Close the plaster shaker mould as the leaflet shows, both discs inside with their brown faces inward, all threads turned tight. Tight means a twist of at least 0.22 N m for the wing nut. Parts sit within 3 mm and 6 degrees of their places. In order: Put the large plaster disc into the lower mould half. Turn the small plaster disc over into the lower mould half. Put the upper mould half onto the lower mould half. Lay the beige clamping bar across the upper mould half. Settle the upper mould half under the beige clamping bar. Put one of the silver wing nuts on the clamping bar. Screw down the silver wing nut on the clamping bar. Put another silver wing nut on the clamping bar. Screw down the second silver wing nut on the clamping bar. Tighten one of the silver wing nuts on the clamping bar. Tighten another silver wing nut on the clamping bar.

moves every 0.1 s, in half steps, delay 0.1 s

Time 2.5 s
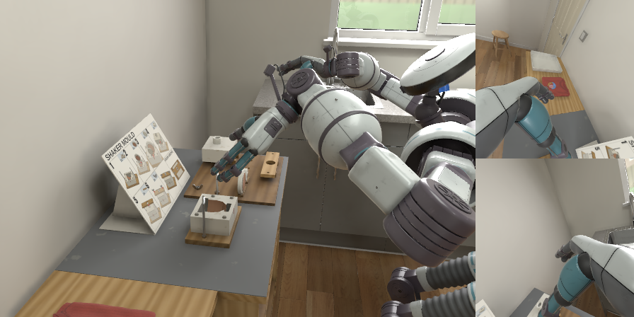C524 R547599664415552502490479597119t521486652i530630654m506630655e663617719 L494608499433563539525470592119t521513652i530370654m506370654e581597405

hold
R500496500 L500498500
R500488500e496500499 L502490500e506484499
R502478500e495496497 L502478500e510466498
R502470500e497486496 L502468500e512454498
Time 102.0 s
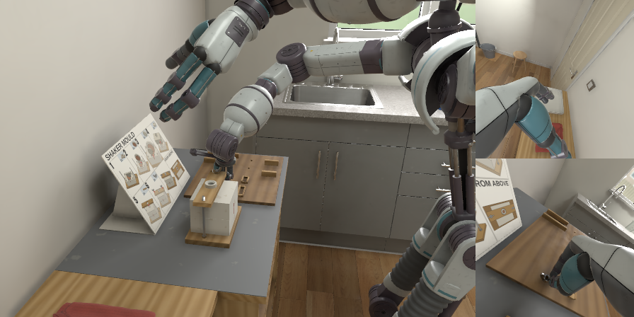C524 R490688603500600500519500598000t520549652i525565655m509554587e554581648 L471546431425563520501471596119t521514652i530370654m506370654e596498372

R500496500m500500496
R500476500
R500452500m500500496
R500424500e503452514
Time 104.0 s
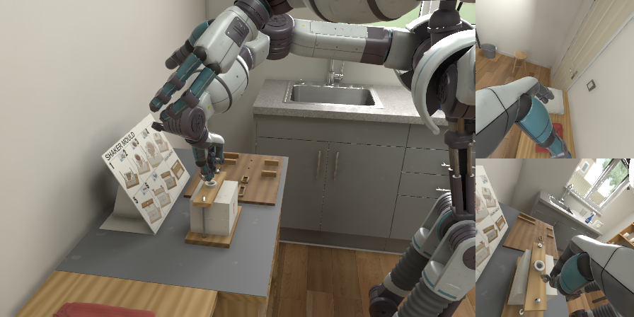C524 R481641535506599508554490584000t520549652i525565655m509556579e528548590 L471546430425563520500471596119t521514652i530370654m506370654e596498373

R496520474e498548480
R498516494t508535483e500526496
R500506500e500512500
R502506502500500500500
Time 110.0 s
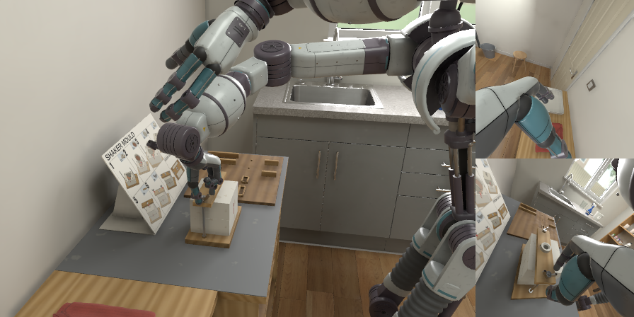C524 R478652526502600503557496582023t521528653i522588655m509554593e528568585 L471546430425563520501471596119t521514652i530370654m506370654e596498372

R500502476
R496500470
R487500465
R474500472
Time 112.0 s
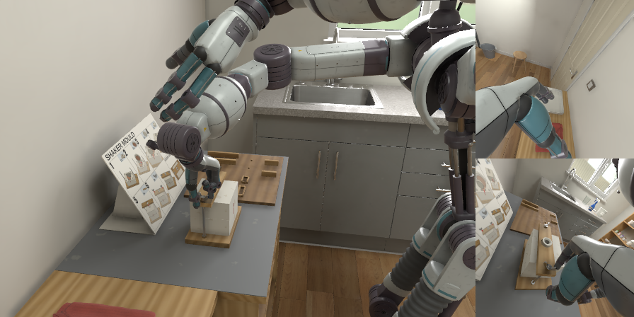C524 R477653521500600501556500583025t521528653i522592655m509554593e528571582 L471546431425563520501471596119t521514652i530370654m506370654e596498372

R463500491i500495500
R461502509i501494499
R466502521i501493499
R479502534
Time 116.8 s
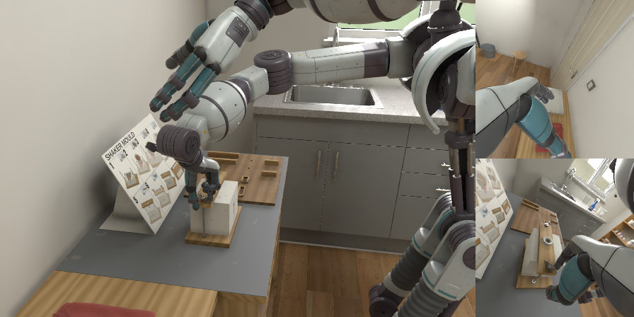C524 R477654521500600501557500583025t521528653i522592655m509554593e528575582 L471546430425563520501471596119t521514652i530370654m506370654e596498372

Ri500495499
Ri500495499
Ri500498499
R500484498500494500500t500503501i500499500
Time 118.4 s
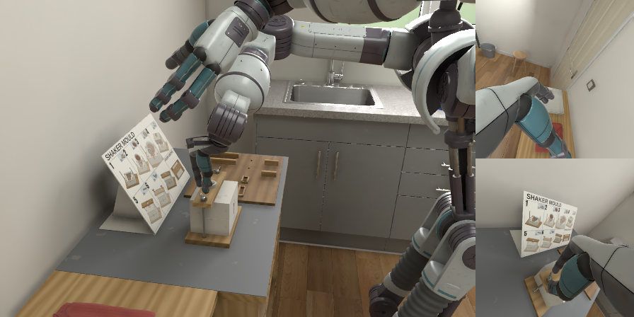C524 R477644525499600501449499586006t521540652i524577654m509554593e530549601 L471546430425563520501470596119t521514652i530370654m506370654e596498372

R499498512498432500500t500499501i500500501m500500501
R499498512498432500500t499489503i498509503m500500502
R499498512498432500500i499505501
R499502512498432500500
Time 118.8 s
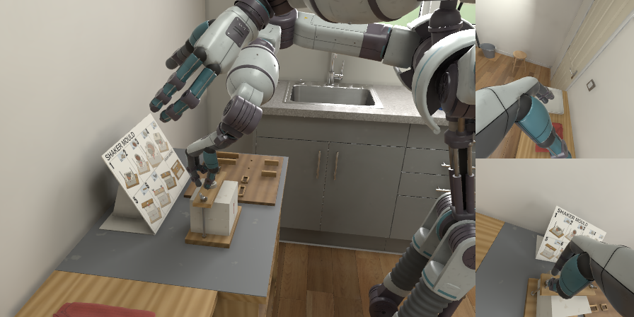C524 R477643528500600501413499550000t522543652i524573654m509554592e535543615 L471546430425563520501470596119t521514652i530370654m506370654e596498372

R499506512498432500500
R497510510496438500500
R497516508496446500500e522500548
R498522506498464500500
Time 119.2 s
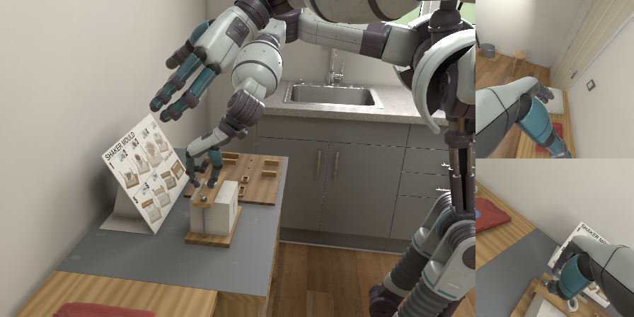C524 R477644530500600501400500501007t521539653i523578655m509554593e541541629 L471546431425563520501470596119t521514652i530370654m506370654e596498372

R498522504498480500500
R496514502
R496508502498498500500
R498504500
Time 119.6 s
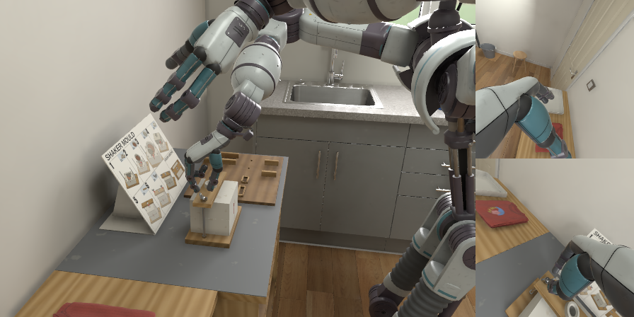C524 R477648531500600501402500482007t521538653i523578655m509554593e543542632 L471546430425563520501471596119t521514652i530370654m506370654e596498372

hold
hold
R500500500
hold
Re497474486
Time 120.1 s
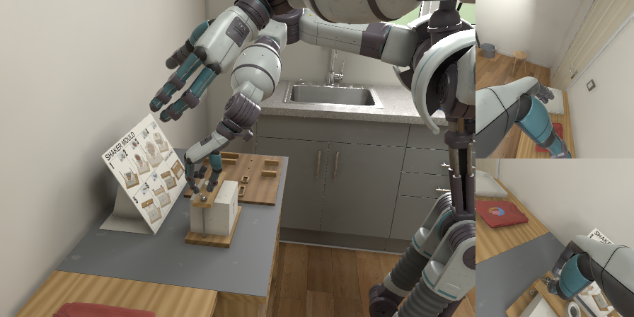C524 R477649531500600500402500482007t521538653i523578655m509554593e543543633 L471546431425563520501471596119t521514652i530370654m506370654e596498372

Re495442467
R500498496500498500500e493428455
Re494428451
R500500498e496430450
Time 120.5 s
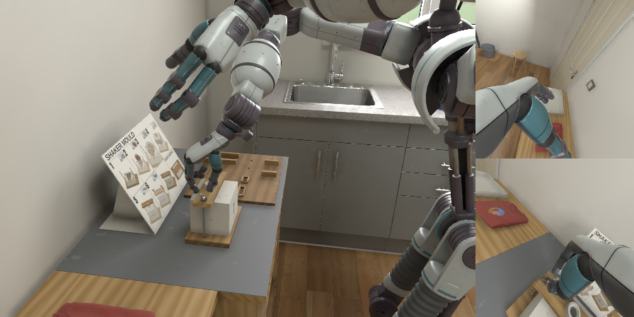C524 R477649531499600500402499482007t521538653i523578655m509554593e542533627 L471546431425563520501471596119t521514652i530370654m506370654e596498373

Re498432446
Re499434440
Re499438434
Re501448438
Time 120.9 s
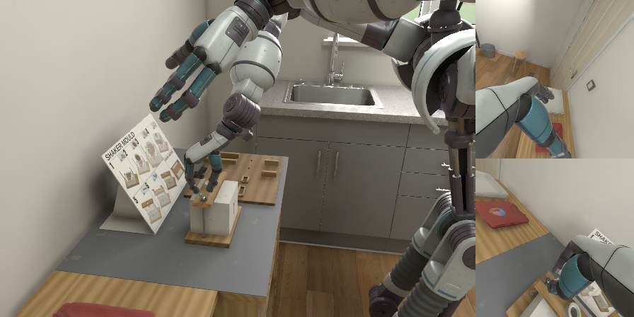C524 R476649531499600500402500481007t521538653i523578655m509554593e541519615 L471546431425563520501471596119t521514652i530370654m506370654e596498372

Re503466462
hold
hold
hold
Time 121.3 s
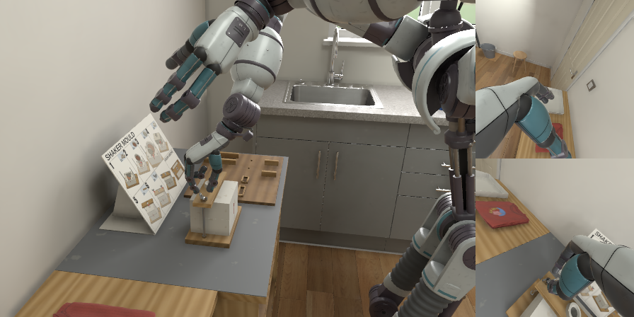C524 R477649531500600500402500481007t521538653i523578655m509554593e541512607 L471546430425563520501471596119t521514652i530370654m506370654e596498373

hold
R500510498500504500500
R500520498500506500500e491532515
R500526500500500500500e490544525
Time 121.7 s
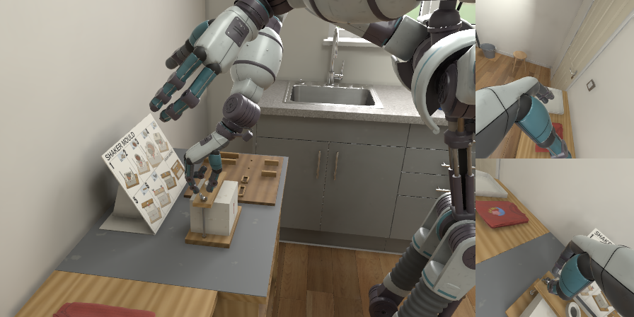C524 R476650531500600500402500483007t521538653i523578655m509554593e541512607 L471546431425563520501471596119t521514652i530370654m506370654e596498372

R498526502498502500500e492546531
R498514504498530500500e491568539
R502508502500560500500e484602545
R500500502500572500500e484612531
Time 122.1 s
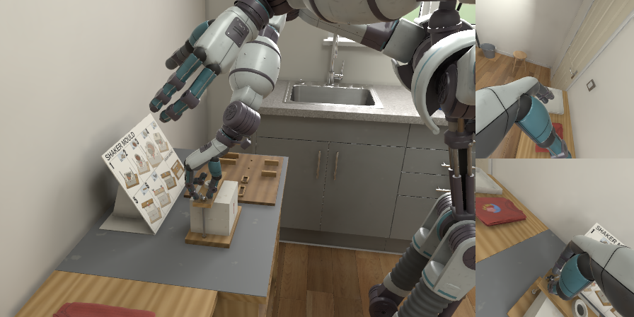C524 R476655531500600499400500492007t521538653i523578655m509554593e538524613 L471546431425563520501471596119t521514652i530370654m506370654e596498372

R504506500500574500500e481618513
R500498500502572500500e483594489
R502504500502570500500
R502500498502566500500i500499500
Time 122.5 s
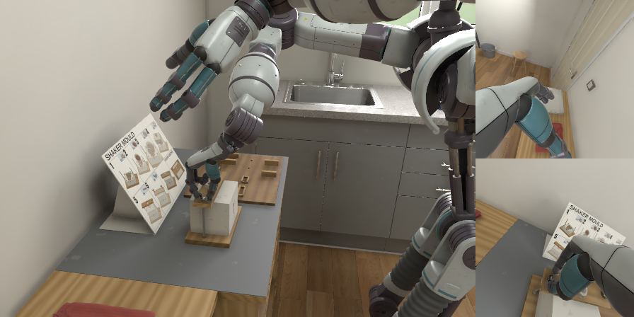C524 R477654531500600499410501545007t521538653i523578655m509554593e535547617 L471546431425563520501471596119t521514652i530370654m506370654e596498372

R502502498502564500500t501501500
R502502498502562500500
R502502498502560498500t501502500
R500502498502558498500e488518451
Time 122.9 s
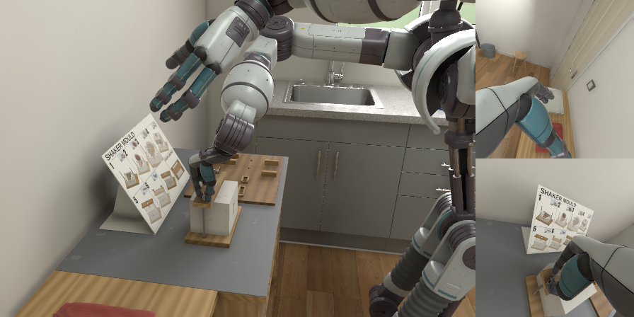C524 R477654531499600499442500581008t520538653i523578655m509554593e532554607 L471546430425563520501471596119t521514652i530370654m506370654e596498373

R500502498502556498500t502502500
R500500498502554500500e491516461
R500502500500552500500
R500500500500548500500t504503500
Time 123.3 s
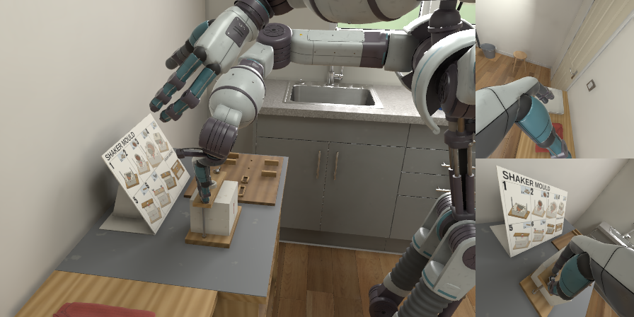C524 R477654531500600500480500598008t519538654i524578655m509554593e529558599 L471546430425563520500471596119t521514652i530370654m506370654e596498373

R500500500500546498500t505503499
R500502500500544498500i500498499e497498468
R500502500502542500500t506504499
R498500498502540500500t507505499e498502476
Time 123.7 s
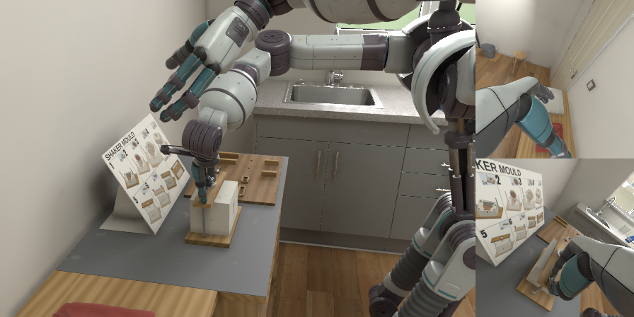C524 R477654531500600500515500599009t518537653i524578655m509554593e528561593 L471546431425563520501471596119t521514652i530370654m506370654e596498372

R498500498500538500500i499498500
R498500500500536500500t505505499i500497499e497502486
R498500502500532500500t504508499i500493498m500500497
R498500500500520500500t505511498i501490497m500499496
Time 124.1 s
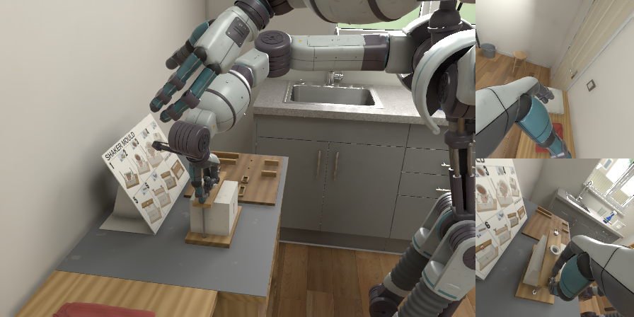C524 R477654530500600501542500591009t517537653i524579655m509554593e528562589 L471546430425563520501471596119t521514652i530370654m506370654e596498372

Ri501489497m500500496
Rm500500496
R500500500i501491498m500500496
R500500500498498500500t507510498
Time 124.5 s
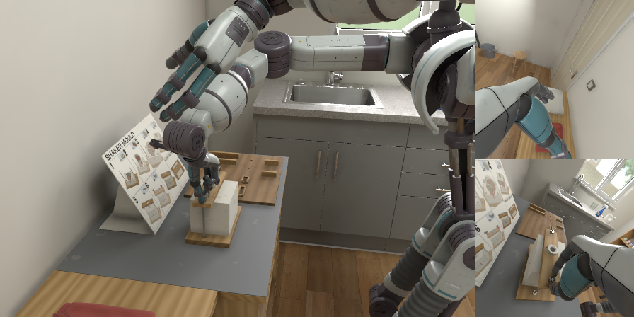C524 R477654531500600501549499587007t515538653i524578655m509554588e528562589 L471546431425563520501471596119t521514652i530370654m506370654e596498372

R500500500498476500500t507507499i500494499m500500501
R500500500500450500500t506501500i499500499m500500503
R500496500502438500500t505496500i498505500m500501505
R500492500500440500500t504495500i499506500m500502504
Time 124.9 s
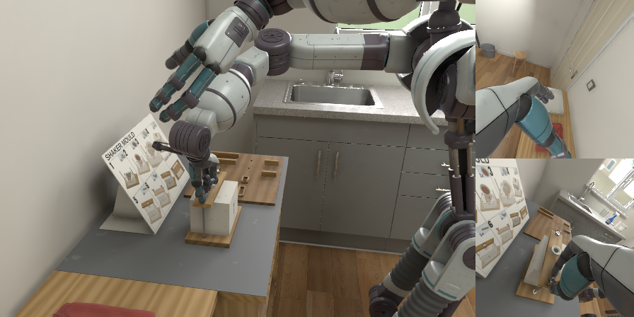C524 R477655530500600500531500595005t518539653i524576654m509554587e528560590 L470546430425563520501471596119t521514652i530370654m506370654e596498372

R500486502500452500500m500500503
R500480502500468500500i500501500m500500502
R500468502500484500500m500500502
R501456510500494500500m500500501
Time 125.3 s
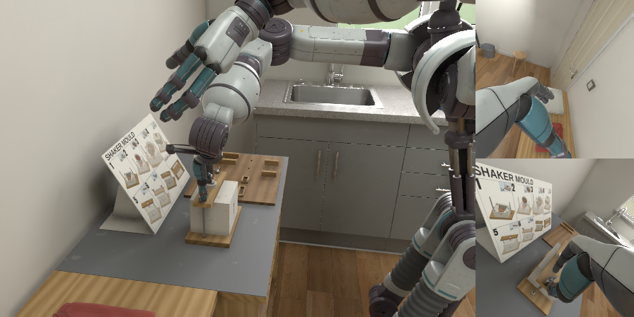C524 R477652531500600500494500600013t522534653i523582654m509554592e529553594 L471546431425563520501471596119t521514652i530370654m506370654e596498372

R509456541500494500500
R516462577500492500500e522454578
R520478606500490500500
R521492616500488500500
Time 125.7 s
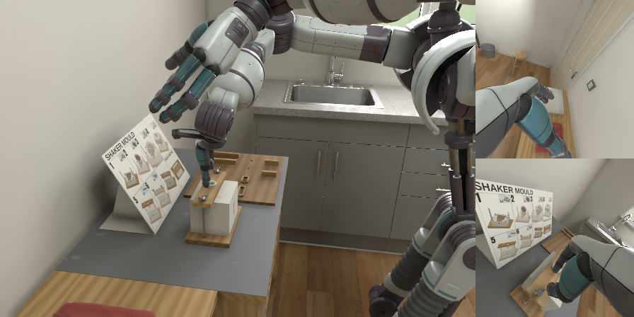C524 R479643539500600501488499599013t522534653i523581654m509555593e531544604 L470546430425563520501470595119t521514652i530370654m506370654e596498372

R523504620500488498500
R519504614500488498500
R518512602500490500500
R515522585500492500500
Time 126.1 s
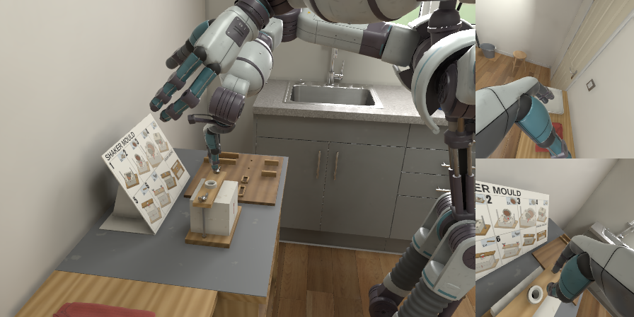C524 R483642565500600501479499598013t522534653i523581654m509555593e540539627 L471546431425563520501471596119t521514652i530370654m506370654e596498372

R508526553
R500524522502498500500
R498516504502498500500
R498508498
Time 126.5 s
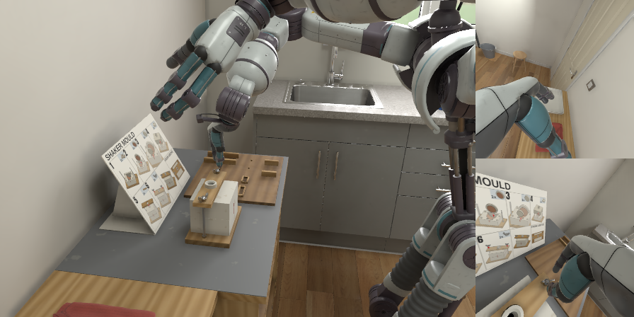C524 R485647577500600500475499597013t522534653i523581654m509555593e545541637 L471546431425563520501471596119t521514652i530370654m506370654e596498372

hold
hold
hold
R500502500
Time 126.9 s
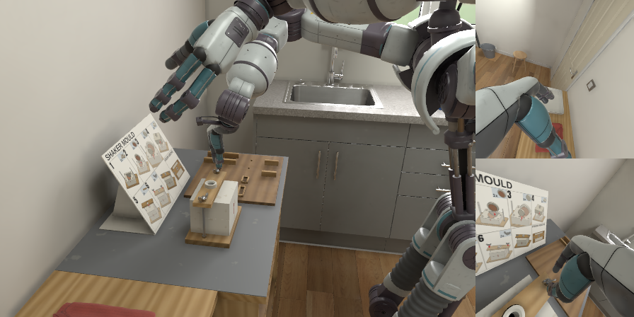C524 R485648577500600501475499597013t522534653i523581654m509555593e545541637 L471546430425563520501471596119t521514652i530370654m506370654e596498372

hold
R500502500
R500502500
hold
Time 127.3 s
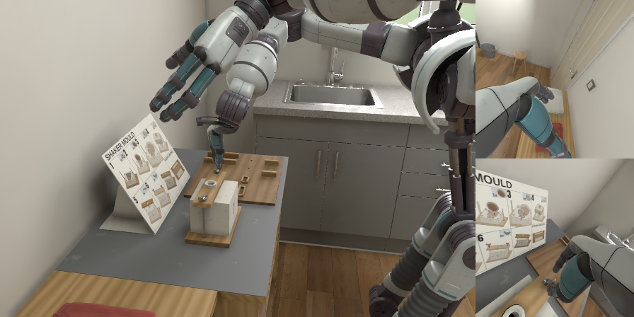C524 R485649577500600501475499597013t522534653i523581654m509555593e545542637 L471546431425563520501471596119t521514652i530370654m506370654e596498372

hold
hold
R500510498500504500500t500502500i500498500e496500494
R500522498t500504500i500497500
R500526498i500496500
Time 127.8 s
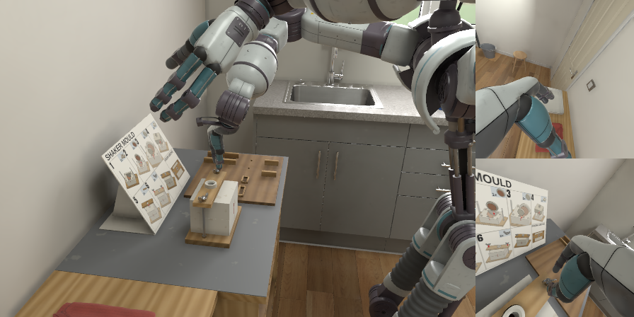C524 R485650577500600501476499597013t522535653i523581655m509555593e545542636 L471546431425563520501471596119t521514652i530370654m506370654e596498372

R500524498498502500500t500501500i500498500
R500514500498530500500t501511497i502488497m500500498
R502504500500562500500t500501500i500499500m500500501
R500500498500574500500t500504499i501496499m500500499
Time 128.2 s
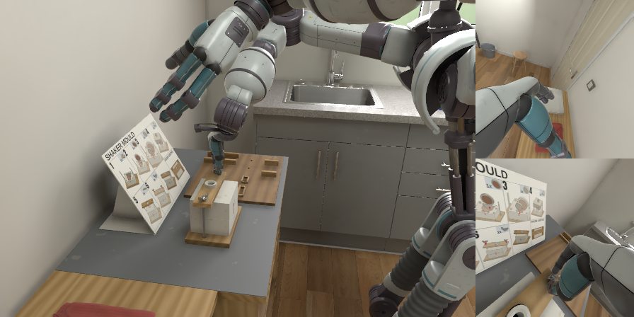C524 R485654577500600500485500599004t522540652i524575654m509555592e543546634 L471546431425563520501471596119t521514652i530370654m506370654e596498372

R500502498500574500500t500500501i500501500m500500497
R500502498500570498500t501503499i500497499
R500502498500568498500t502504499i500496499m500500496e489526481
R500502500500566498500t502505499i500495499m500500496e490506479
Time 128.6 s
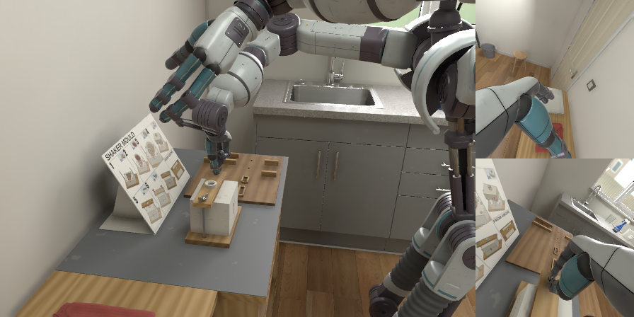C524 R485654577499600500539500592003t520541652i524574654m509555589e540553630 L470546430425563520501471596119t521514652i530370654m506370654e596498373

R500500500500564498500t503506499i501494499m500500496e491494481
R500500498500562500500t504507499m500500496
R500502498500560500500t502504499i500497499m500500496
R500502500498556498500i500497499m500500497
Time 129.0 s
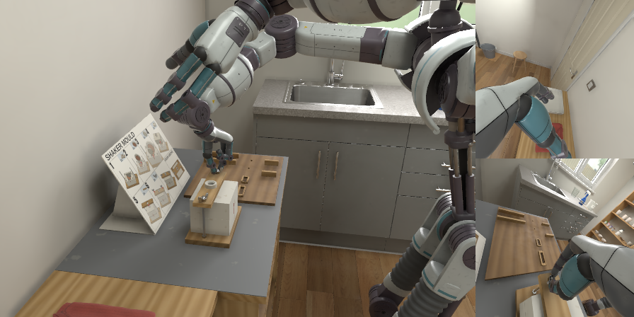C524 R485654576499600501578500563002t520541652i525573654m509555584e538554626 L471546430425563520501471596119t521514652i530370654m506370654e596498373

R500502500498552498500t502502500i499500500
R500500498500550500500t503502500i499501500m500500501
R500502498500550500500t504502500i499501500m500500502e507508515
R500502498498546500500t505501500i499502500m500500504
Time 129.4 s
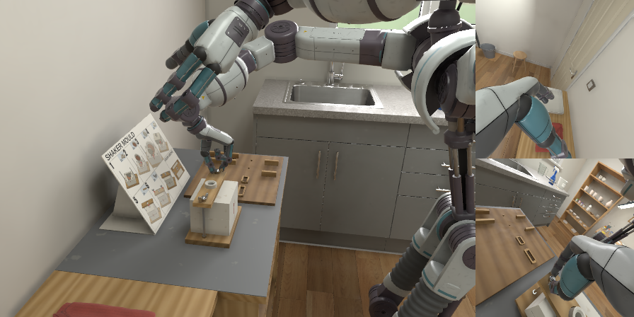C524 R485654577500600501596500528004t517540652i525574654m509555582e539559629 L471546431425563520501471596119t521514652i530370654m506370654e596498372

R500502498498544500500m500500504
R500502498498542500500m500500504
R498500498498538500500t505502500i499501500
R498500498498536500500t506504500i499499500m499500500
